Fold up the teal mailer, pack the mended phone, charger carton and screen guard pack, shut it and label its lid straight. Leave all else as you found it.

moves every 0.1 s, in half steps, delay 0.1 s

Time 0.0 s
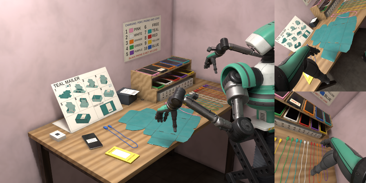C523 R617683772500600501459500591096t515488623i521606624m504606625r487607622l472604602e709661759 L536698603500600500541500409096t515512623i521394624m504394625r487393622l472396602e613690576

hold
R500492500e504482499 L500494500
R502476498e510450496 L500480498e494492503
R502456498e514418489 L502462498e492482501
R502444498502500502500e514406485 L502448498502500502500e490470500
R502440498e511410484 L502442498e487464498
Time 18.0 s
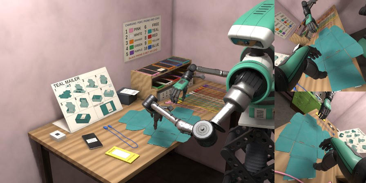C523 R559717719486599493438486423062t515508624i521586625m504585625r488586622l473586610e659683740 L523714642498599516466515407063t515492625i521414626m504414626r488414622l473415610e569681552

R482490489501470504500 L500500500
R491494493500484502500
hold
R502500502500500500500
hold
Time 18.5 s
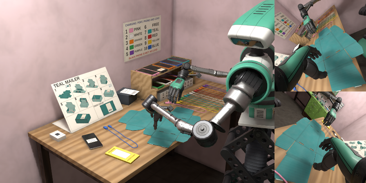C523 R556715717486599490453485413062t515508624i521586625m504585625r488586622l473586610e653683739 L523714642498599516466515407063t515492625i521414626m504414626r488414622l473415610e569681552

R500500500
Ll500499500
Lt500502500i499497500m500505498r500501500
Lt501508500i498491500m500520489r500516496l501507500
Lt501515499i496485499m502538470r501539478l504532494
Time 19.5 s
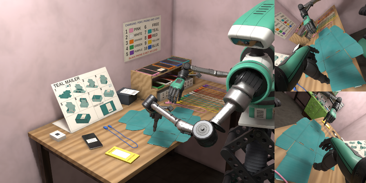C523 R556716717486599490453485413062t515508624i521586625m504585625r488586622l473586610e653683739 L523714642498599516466515407072t515513623i516395624m506457575r490460570l479462564e569681552

Lr500499496l500499496
hold
Rt500499500i500502500m500498500
Rt500494501i498507501m500485494r500490498l500502500
Rt500487500i496512500m501467477r500471487l503479499
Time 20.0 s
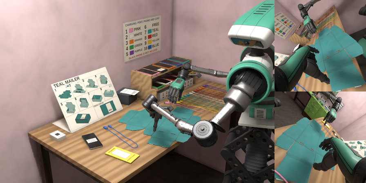C523 R556716717486599490453485413063t515506625i521589626m504580624r488584621l473586610e653683739 L523714642498599516466515407072t515512623i516395624m506457575r490459567l478461560e569681552

Rt500483499i495513500m502464460r502458464l506457482
Rt500486498i496512498m502477459r503467452l506457459
Ri498508498m501492475r502486461l503477455
Rm500498490l500496473
Rm500499496l499503490
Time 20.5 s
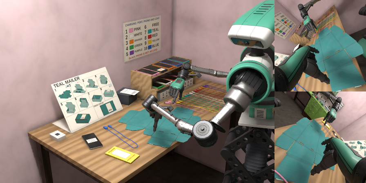C523 R556716717486599490453485413072t515488623i515605624m506544576r490540568l479538565e653683739 L523714642498599516466515407072t515512623i516395624m506457575r490459567l478461560e569681552

Rl500501496
Rr500500499l500501497
Rl501500498
hold
Rl501500499
hold
Rt500501500i500495501 Lt500499500i499504501
Rt500506502i500488502 Lt500494502i499512502
Rt500512501i500484498 Lt500489501i499517497
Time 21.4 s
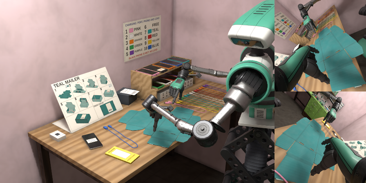C523 R556716717486599490453485413069t515489623i515602624m506543574r490540566l479539560e653683739 L523714642498599516466515407069t515511623i515397624m506457575r490459567l478461560e569681552

Rt500514500i500486493 Lt500486500i500513495
Rt500511498i500488487 Lt500489498i500511488
Rt500509493i501489486 Lt500491493i501511486
Rt500511486i500496492 Lt501489486i501506491
Rt500510485i500497495 Lt501490485i501503495
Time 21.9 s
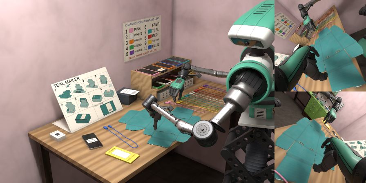C523 R556716717486599490453485413038t515508620i516578610m506543574r490540566l479539560e653683739 L523714642498599516466515407038t515492620i515422611m506457575r490459567l478461560e569681552

Rt500506494i500500499 Lt500494494i500499499
Rt500504502i501493497m500500499r500500499l500500498 Lt499496502i501506497m500500498r500500498l500500499
Rt500501498i500499499m500501500r500500501l500499500 Lt500499498i500501499m500499500r500500499l501500500
Rt500502498i501496499r500500499l500499500 Lt500496497i501503499m500500499
Rt500496499i500502501m500500501r500500501l500500501 Lt500503498i500498501m500500501
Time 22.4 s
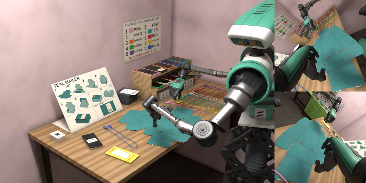C523 R556716717486599490453485413027t516517610i516574607m506544574r490540566l479539559e653683739 L523714642498599516466515407028t516483610i516425607m506456574r490459565l479461559e569681552

Rt500499499 Lt500501499i500499500
Rt500501497 Lt500500498
hold
hold
R469530509 L474528517
R440562516 L447558535
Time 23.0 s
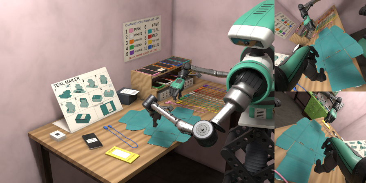C523 R556716717486599490453485413027t516518606i517576608m506543575r490540566l479539560e651684739 L523714642498599516466515407027t516482607i516424607m506456574r490459566l479461560e568682554

R422582519 L433578546
R426580519502500500500 L438578543
R451570510 L462570529
R478560500 L487558517
R495544497 L501544504
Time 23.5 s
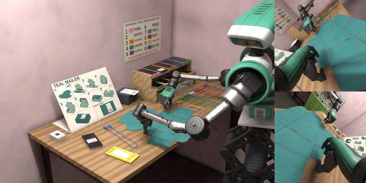C523 R541735721487599490453485413027t516518606i517576608m506543575r490540566l479539560e636686731 L510732651499599516466515407027t516482607i516424607m506456574r490459566l479461560e564684570

R500532498 L502532502
R500518500 L500518500
hold
Rt501499501
hold
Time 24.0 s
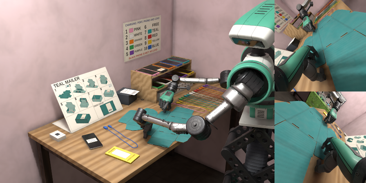C523 R541738721486599492453486413026t515518606i517576608m506543575r490540566l479539560e636686730 L510736651498599516466514407027t516482606i516424607m506456574r490459566l479461560e565685571

Rt502498501 Lt501501500
R498512498 L501508504
R497506494 L501504508
R494504491 L504502513t501502500
R494504489 L505502515
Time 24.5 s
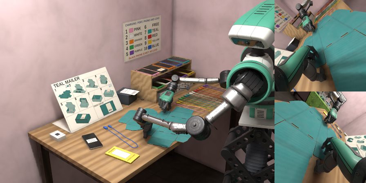C523 R540738720487599492453486413028t517517607i517576608m506543575r490540566l479539560e635686730 L510736652498599516466514407028t516483606i516424607m506456574r490459566l479461560e565685572

R494502487 L504500511
R491498485 L501494504
R489492484 L496488499
R487484484 L491480493t500499500
R487478484t499501500 L488478492
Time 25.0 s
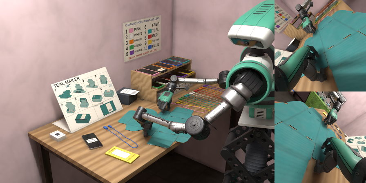C523 R538737717487599491453486413028t517516607i517576608m506543575r490540566l479539560e634686729 L510734653498599516466515407028t517483607i516424607m506456574r490459566l479461560e564685572

R487478482 L491478493
R484478480 L491478495
R484476478 L491476497
R481476475 L492476501
R483476470 L495476505
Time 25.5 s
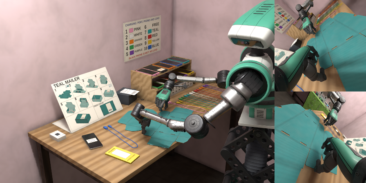C523 R534731712487599491453486413027t516517607i517576608m506543575r490540566l479539560e631685728 L508728652498599516466515407027t516482607i516424607m506456574r490459566l479461560e563683572

R483476470 L500476510
R485474474 L505476517
R487476472 L511478527
R489480469 L513482530
R486486468 L516486532
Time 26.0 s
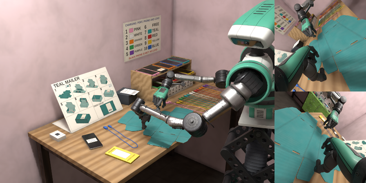C523 R530725704486599491453486413027t516517607i517576608m506543575r490540566l479539560e627684726 L509723657498599516466515407027t516482607i516424607m506456574r490459566l479461560e562682574

R486490468 L516492532
R486498468t500506499i500494500 L514498532t500494500i500505500
R487508470t501512499i501489500 L513508530t501489500i501511501
R487516472496500501500t501511500i501488500 L513516528504500499500t501489500i501512501
R489518473490500504500t501507500i501490500 L513520526510502496500i501511500
